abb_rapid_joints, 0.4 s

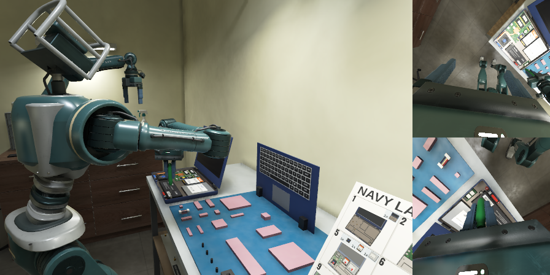R joints 78 40 -84 120 -99 93 -133, 370 -120 117, 0 0 -100, -54 84 0, 17. L joints 141 37 -124 80 -52 99 -146, 471 250 406, 0 0 -100, 0 -100 0, 110. Torso joints 407. Base. Camera -288 -838 490, 76 61 -21, 62 -78 -1
T_ROB_R: MoveAbsJ [78.2,39.8,-84.4,120.0,-99.0,92.7,-133.0], vmax, fine, tool0;
T_ROB_R: g_MoveTo 16.6;
T_ROB_L: MoveAbsJ [141.5,37.0,-123.6,80.4,-52.0,98.6,-145.7], vmax, fine, tool0;
T_ROB_L: g_MoveTo 110.0;
Set_torso [407.1];
Set_base [0.0,0.0,0.0];

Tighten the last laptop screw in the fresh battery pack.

T_ROB_R: MoveAbsJ [75.7,39.8,-82.2,120.0,-100.5,94.1,-76.5], vmax, fine, tool0;
T_ROB_R: g_MoveTo 0.5;
T_ROB_L: MoveAbsJ [141.4,36.9,-123.6,80.4,-52.0,98.6,-145.7], vmax, fine, tool0;
Set_base [0.1,0.1,0.0];
